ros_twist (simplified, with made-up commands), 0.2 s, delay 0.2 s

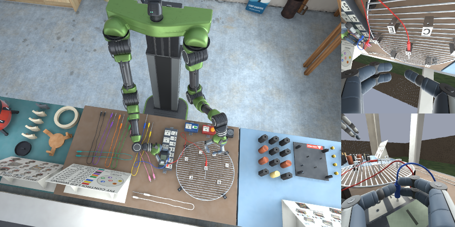R 609 160 921, 49 87 -3, 87 -48 8, 4, tips 0 -12 126, 12 8 129, -12 9 130. L 547 413 1041, 63 -34 -70, 22 94 -26, 23, tips 0 21 129, 12 -20 131, -12 -20 131. Base. Camera 916 228 2389, -40 -7 -91, -17 99 0

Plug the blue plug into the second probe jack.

right_twist: {linear: {x: 0.000, y: -0.002, z: -0.003}, angular: {x: 0.03, y: -0.01, z: 0.00}}
right_gripper: {position: 0.000}
right_thumb: {thumb_x: 0.000, thumb_y: 0.000, thumb_z: 0.000}
right_index: {index_x: 0.000, index_y: 0.000, index_z: 0.000}
right_middle: {middle_x: 0.000, middle_y: 0.000, middle_z: 0.000}
left_twist: {linear: {x: 0.000, y: 0.000, z: 0.000}, angular: {x: 0.00, y: 0.00, z: 0.00}}
left_gripper: {position: 0.023}
left_thumb: {thumb_x: 0.000, thumb_y: 0.000, thumb_z: 0.000}
left_index: {index_x: 0.000, index_y: 0.000, index_z: 0.000}
left_middle: {middle_x: 0.000, middle_y: 0.000, middle_z: 0.000}
cmd_vel: {linear: {x: 0.000, y: 0.000}, angular: {z: 0.00}}
